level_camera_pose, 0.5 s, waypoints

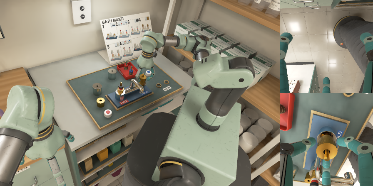R 115 696 848, 0 100 0, 39 0 -92, 51, tips 0 -34 147, 29 17 147, -29 16 147. L -175 547 251, 0 100 0, 42 0 91, 142, tips 0 82 147, 71 -41 147, -71 -41 147. Base. Camera 818, 10 69 71, 99 -14 0
R529674462500600500539500408051t500500500i500500500m500500500 L456637313500600500542500591142t500500500i500500500m500500500 B500500500

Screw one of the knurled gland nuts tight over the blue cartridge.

R529674462500600500598500519051t500501500i501500500m501500500
